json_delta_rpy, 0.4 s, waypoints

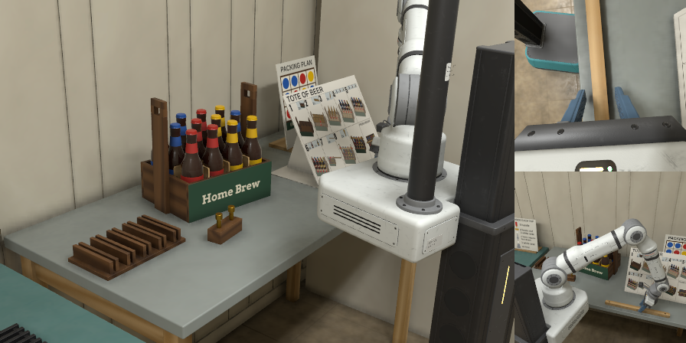R 386 -330 30, -9 41 -91, 98 21 0, 46. Base. Camera -741 1153 733, 71 -61 -35, -65 -76 2

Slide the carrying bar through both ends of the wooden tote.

{"arm": {"position": {"x": -0.2, "y": 1.7, "z": -13.9}, "rotation": {"roll": -0.1, "pitch": -0.1, "yaw": 0.0}}}
